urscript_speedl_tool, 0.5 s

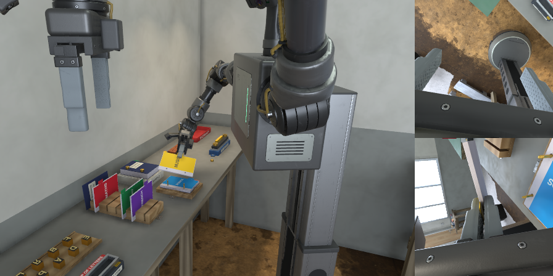R -115 507 1259, -12 39 -91, -17 90 40, 4. L -153 95 401, 0 100 0, -8 0 100, 110. Base. Camera 668, 0 31 95, 100 -2 0

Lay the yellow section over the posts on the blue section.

speedl(in_tool([-0.032, 0.105, -0.034, 0.32, 0.32, 0.37]), a=5) # right
rq_move(255) # right
speedl(in_tool([0.000, 0.000, 0.000, 0.00, 0.00, 0.00]), a=5) # left
rq_move(0) # left
set_base([0.000, 0.000, 0.000])
